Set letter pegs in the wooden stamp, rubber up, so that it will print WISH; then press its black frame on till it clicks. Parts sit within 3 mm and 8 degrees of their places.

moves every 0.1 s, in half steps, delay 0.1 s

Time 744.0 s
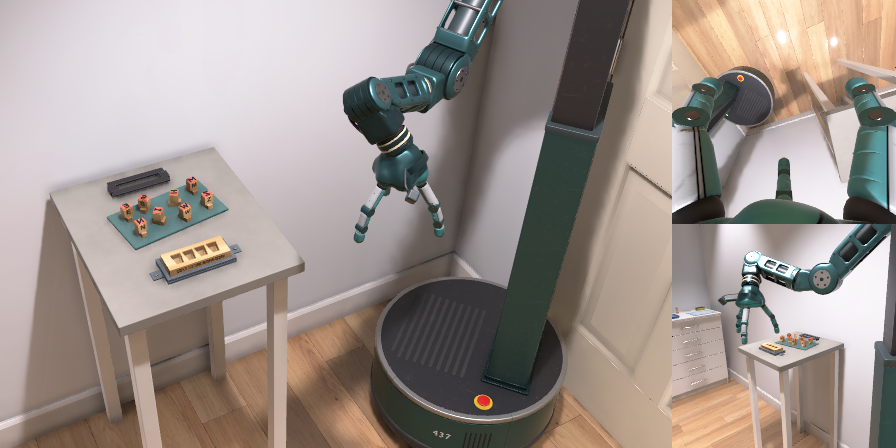C540 R538749553500600500407500536148t500416653i573542653m427542653e559706611

hold
B500500503
B500500510
B500500522
B500500533
R502500498 B500500543
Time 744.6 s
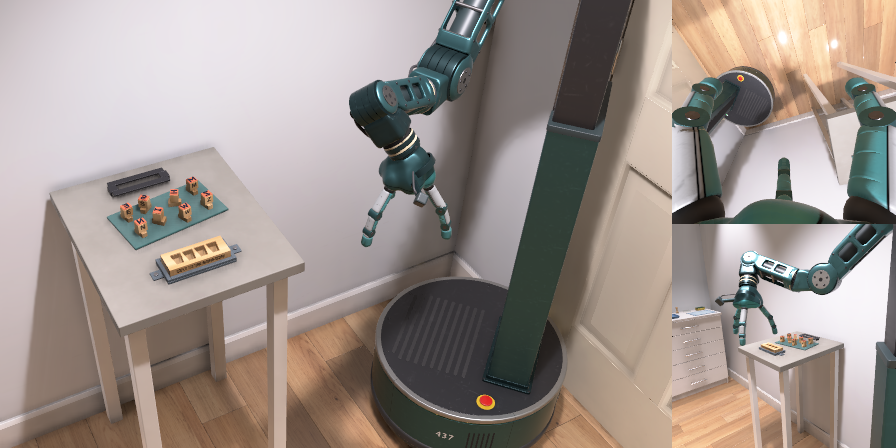C540 R542749550500600500405500532148t500416653i573542653m427542653e561706610

B500500552
R502500500 B500500560
R502500500 B500500566
B500500572
B500500577
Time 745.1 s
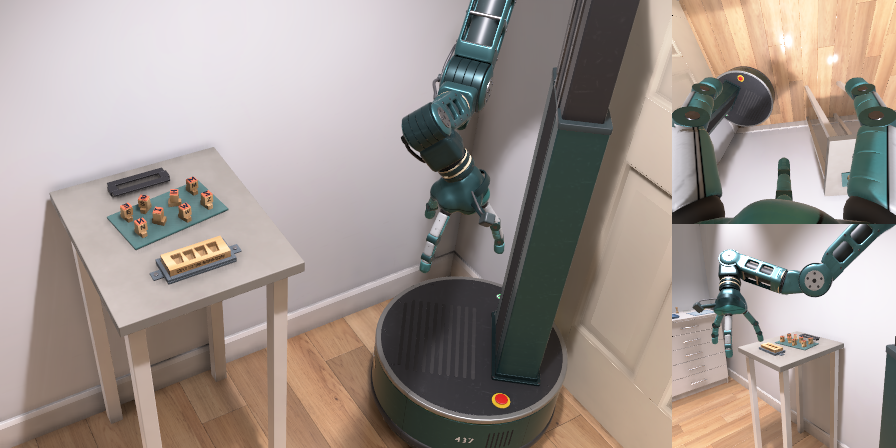C540 R565749537500600500401500512148t500416653i573542653m427542653e570705600

B500500579
B500500581
B500500581
B500500580
B500500577
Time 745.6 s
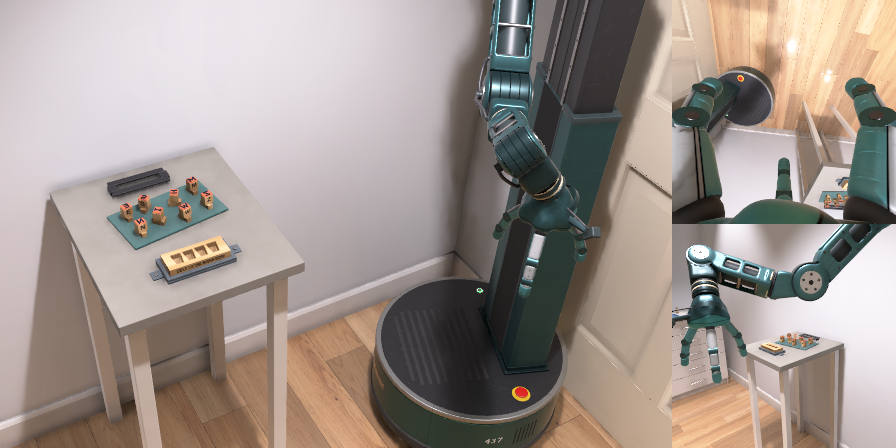C540 R605749528500600500402500479148t500416653i573542653m427542653e591705588

B500500572
B500500566
B500500559
B500500550
B500500541
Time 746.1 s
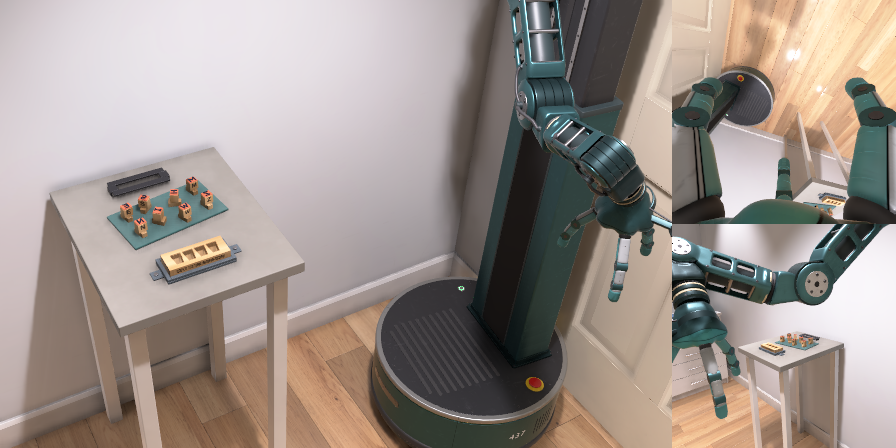C540 R632749529500600500409500458148t500416653i573542653m427542653e604705585

B500500532
B500500521
R498500500 B500500510
R496500501 B503500498
B512500486
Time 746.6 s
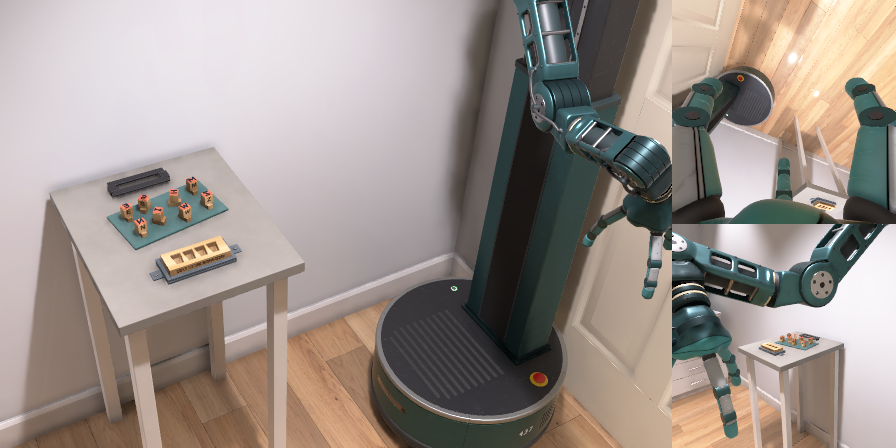C540 R642749531500600500413500451148t500416653i573542653m427542653e611706585

B523499471
R491500496 B533499458
B542498448
B549497439
B556496431
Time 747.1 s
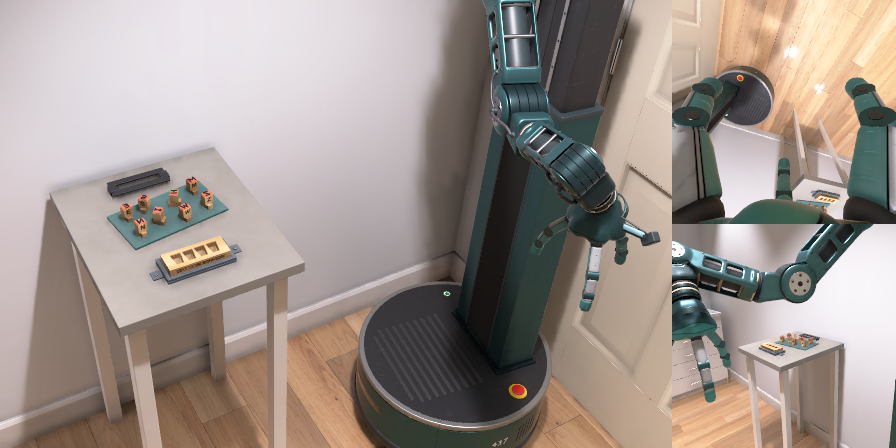C540 R611749521500600500407500463148t500416653i573542653m427542653e591706579

R496498503 B560496427
B562496425
B562496424
B561496425
B557496429
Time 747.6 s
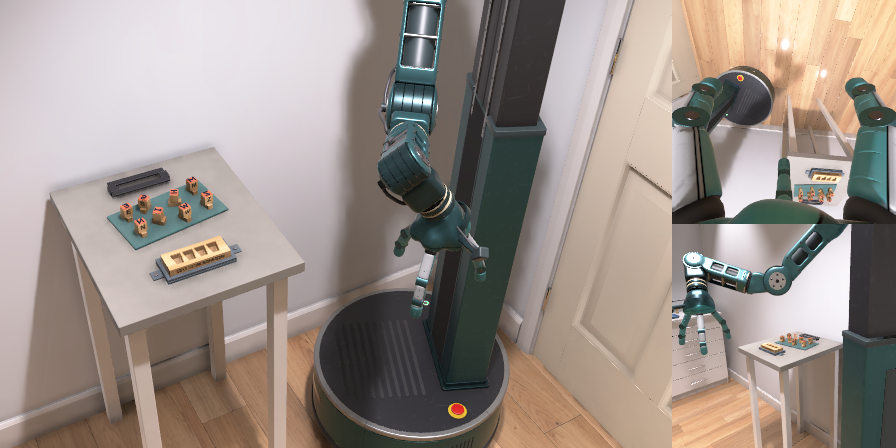C540 R545749515500600500401500490148t500416653i573542653m427542653e543706576

B552496436
B545497445
B536498458
B526498469
R508500498 B516499482
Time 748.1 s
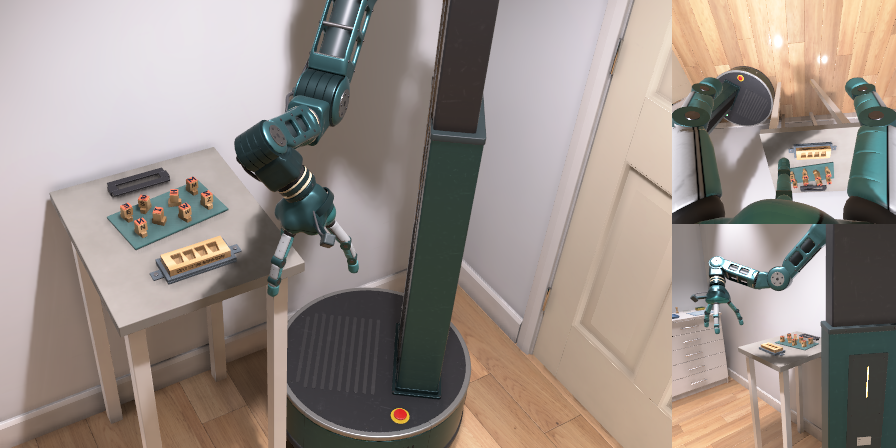C540 R494749523501600500401501511148t500416653i573542653m427542653e503706584

R510500498
hold
R508498498
hold
hold
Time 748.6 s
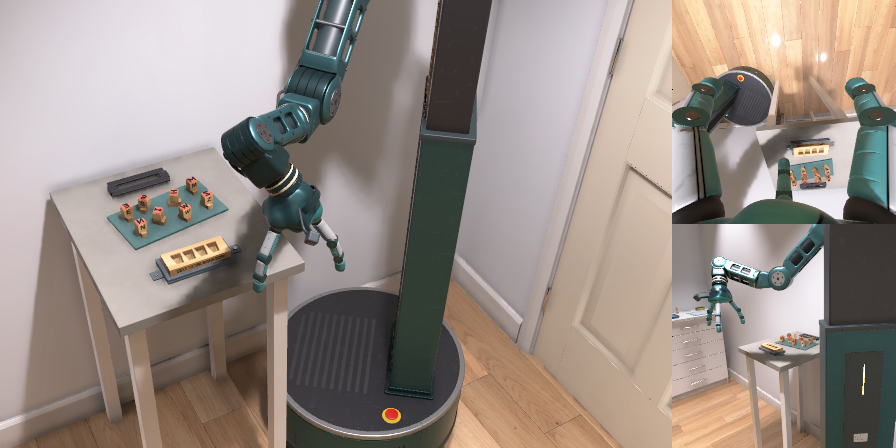C540 R492749524500600500401500513148t500416653i573542653m427542653e498706586

hold
hold
hold
hold
R479500488487488507500t500504500i497498500m503498500
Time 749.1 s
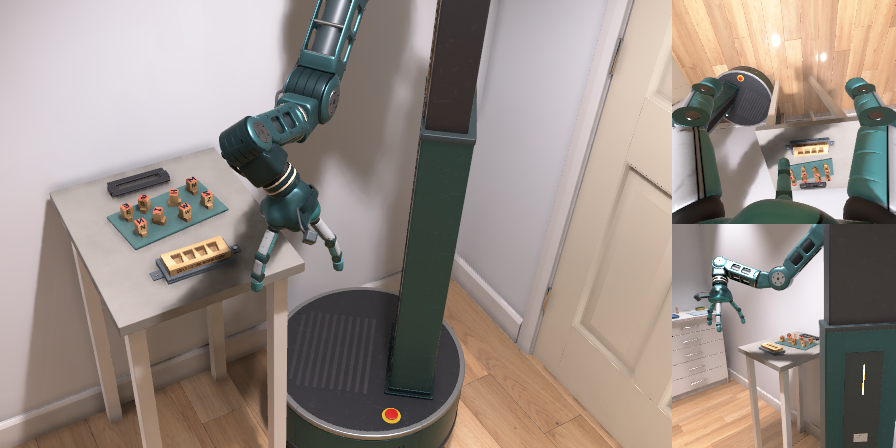C540 R491749524500600500401500513148t500416653i573542653m427542653e498706586

R452502475474474514500t500509500i492495500m508495500
R428504470466462523500t500512500i490494500m510494500
R416504469463456530500t500510500i491495500m509495500
R409502474467452536500t500507500i491495500m509495500
R406500481472450541500t500505500i491495500m509495500
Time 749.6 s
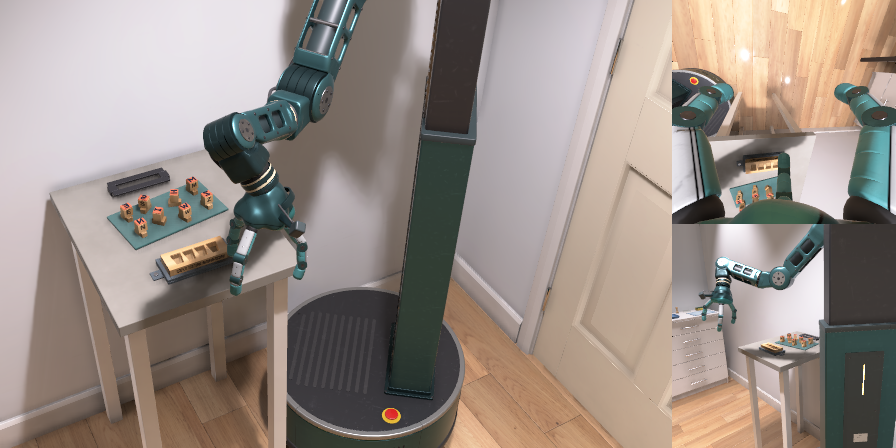C540 R474750516486595473403482486125t500429653i562536653m438536653e495706587

R405500493479448545500t500505500i491495500m509495500
R403504506486448548500t500506500i491495500m509495500
R407506524496448550500t500507500i490494500m510494500
R411510541506450550500t500508500i490494500m510494500
R420516556516450546500t500508500i490494500m510494500
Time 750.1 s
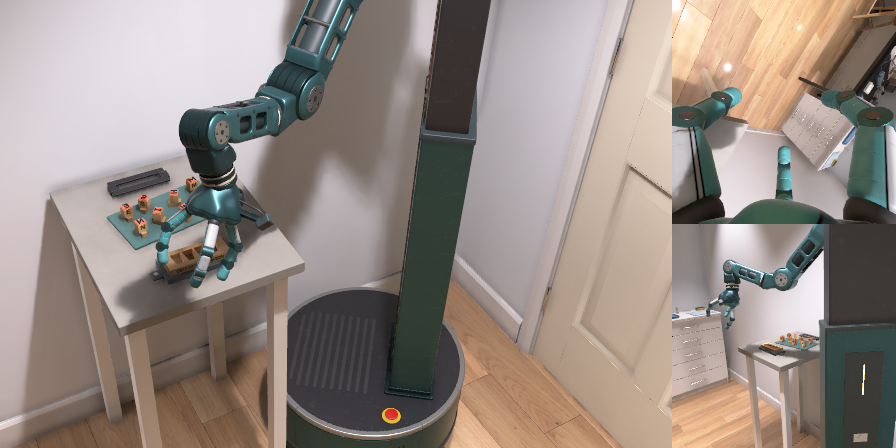C540 R449750517469580450435443450098t500438653i548527653m452527653e490707591

R429520570525452540500t500508500i490494500m510494500
R437524579530454537500t500508500i490494500m510494500
R442528584532454534500t500508500i489494500m511494500
R447532587535452529500t500511500i489494500m511494500
R450534590536454527500t500512500i489494500m511494500
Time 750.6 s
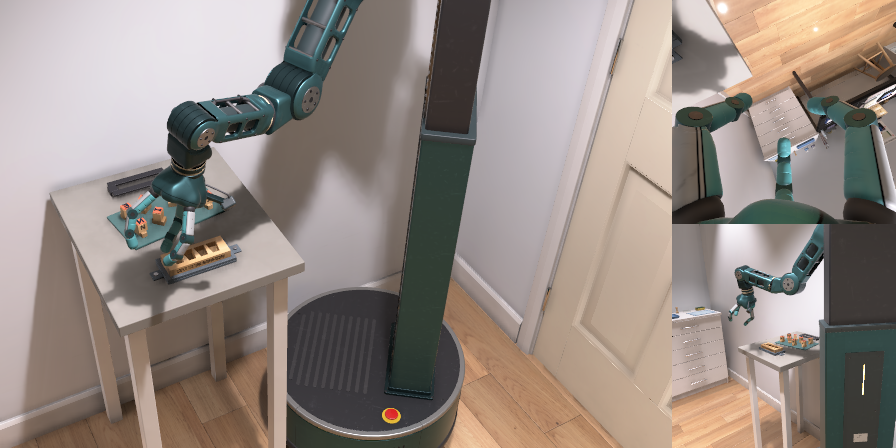C540 R430756537464580453486445418067t500451653i533519653m467519653e489712600

R454534591536454523500t500512500i489493500m511494500
R459534595537454521500t500513500i495497500m505497500
R463528598539454518500t500513499i495497499m505497499
R466524599540452514500t500513499
R468520599539450510500t500507497i487493495m513492495
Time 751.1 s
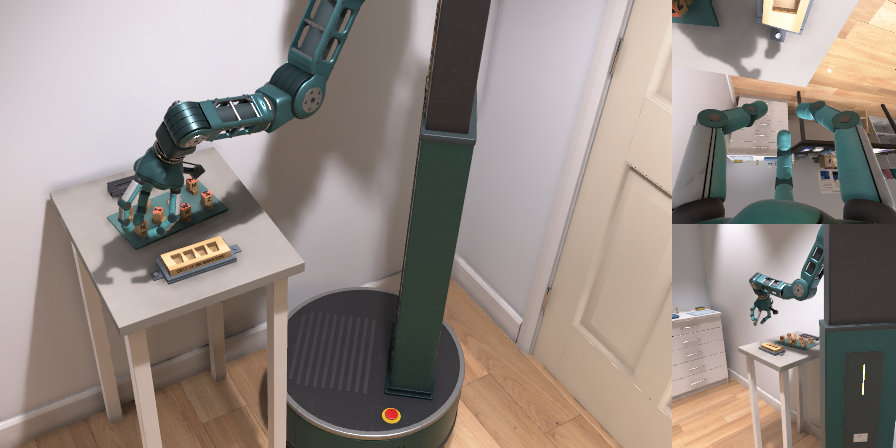C540 R419765563466588466533477408036t500471653i521512653m478512653e491718611

R470518600540450506500t500501500i499499500m501499500
R474520601539448502500t500502500i497498499m503498499
R478522601538446498500t500514495i487492492m513492492
R482528600535446493500t500500501i503502501m497502501
R486532599532444489500t500498502
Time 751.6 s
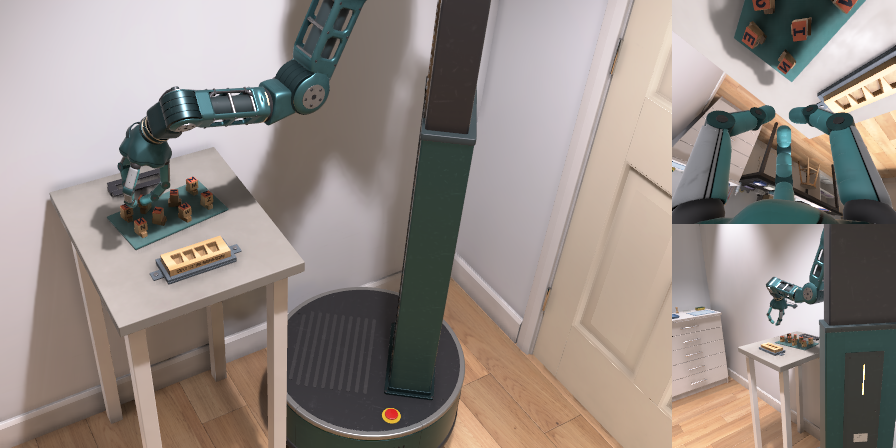C540 R412771590477596484574506433010t500483649i510506648m490506648e493723622

R490536596527442484500
R495540591525442481500
R497540574519450482500
R501536553511462483500
R502522528504480491500
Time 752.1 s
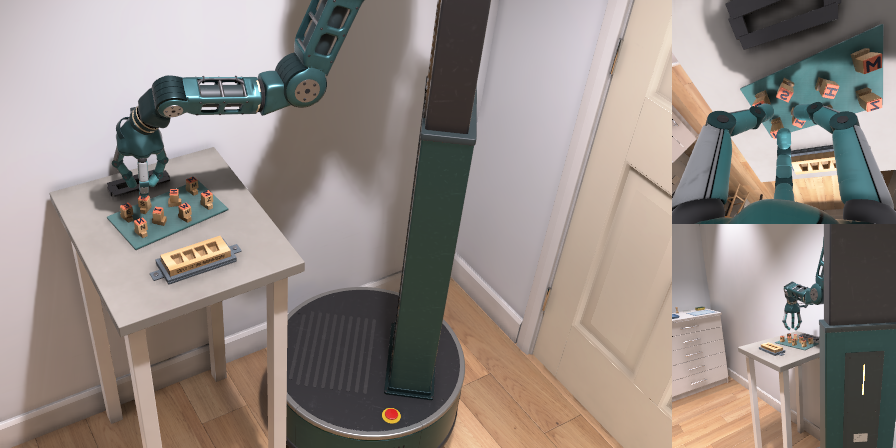C540 R410781613497600499597503477028t500477653i519511652m481511652e492724630

R502506510502494498500
R502500500
hold
R500502500
R494514499
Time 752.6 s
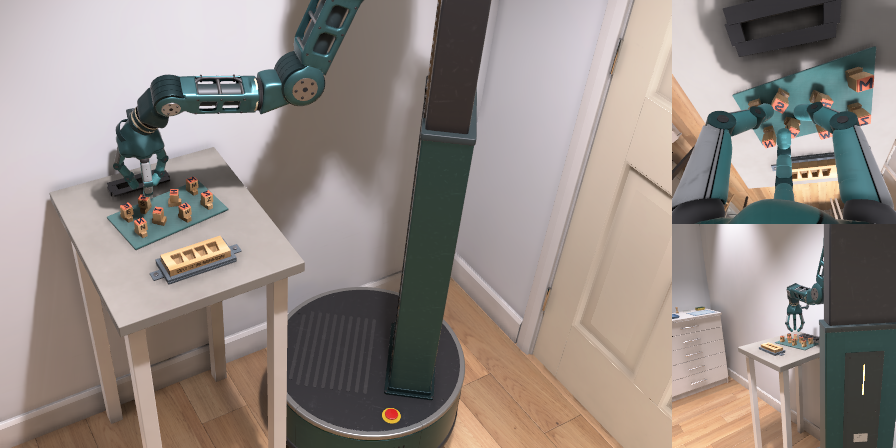C540 R411783615500600500598500482029t500477653i519511652m481511652e491724632

R488526501
R488526501
R494522499
R496524501
R500526500
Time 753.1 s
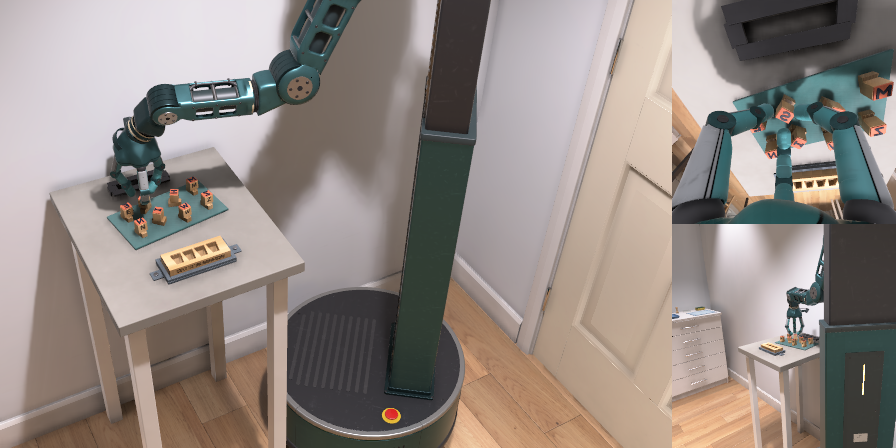C540 R409789615500600500598500482029t500477653i519511652m481511652e489723631

R500516500
hold
R500500500
hold
Ri494497501m506497501
hold
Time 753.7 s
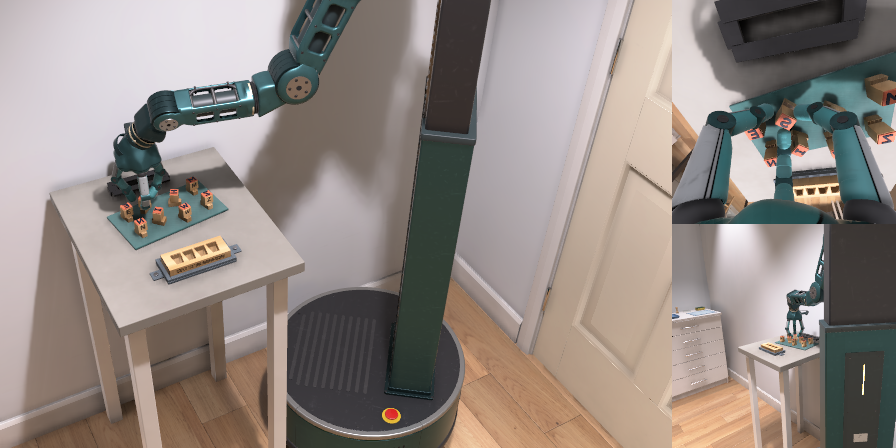C540 R408792615500600500598500482029t500477653i519511652m481511652e488723631

Ri495497500m505497500
Ri496498499m503498499
Ri495497498m505497498
Ri493496497m507496497
Ri491495496m508495496
Ri490494495m509495495
Ri489494494m510494494
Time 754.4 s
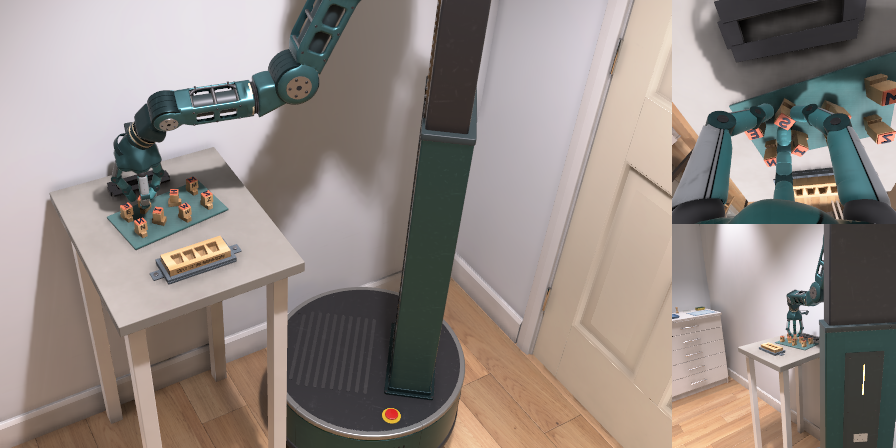C540 R409791615500600500598500482022t500477653i515509653m485509653e488723631

Ri489493493m511494494
hold
hold
R500470500
R503442495500498500500
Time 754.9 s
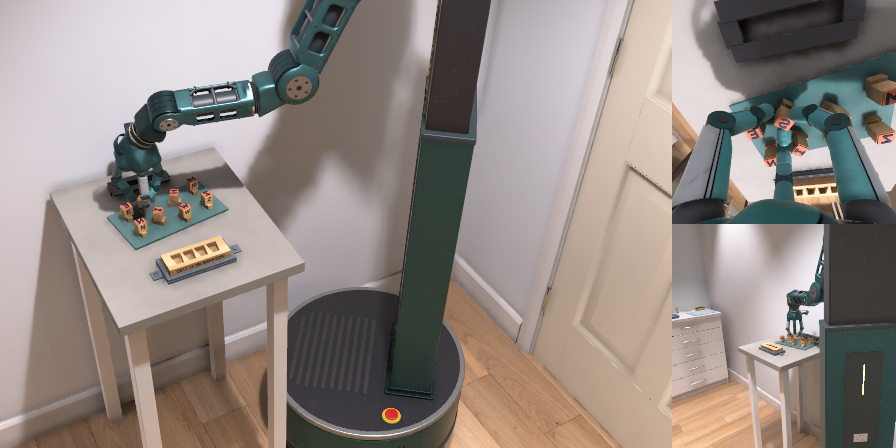C540 R409792615500600500598500482022t500477653i514508652m485509653e488723631

R522442469500486500500
R546458439502470500500
R560478418502460498500
R565492411500456498500
R567500408500454500500
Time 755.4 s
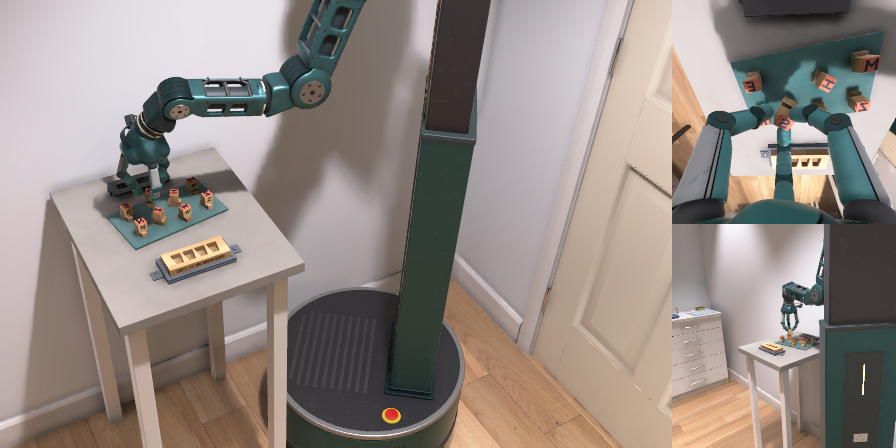C540 R417780604500600501600500501021t500477653i514508652m485509653e495725630

R567502408500454500500
R565502409500454498500
R563508413498456498500
R549520432498466498500
R532530457500478498500
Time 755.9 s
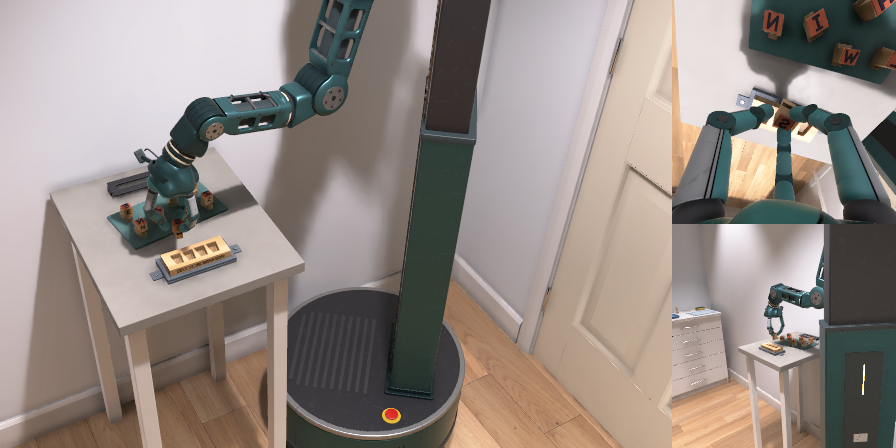C540 R434780580499600501591500542021t500477653i514508652m485509653e503727627

R514522479
R503508495498496500500
hold
R500500502
hold
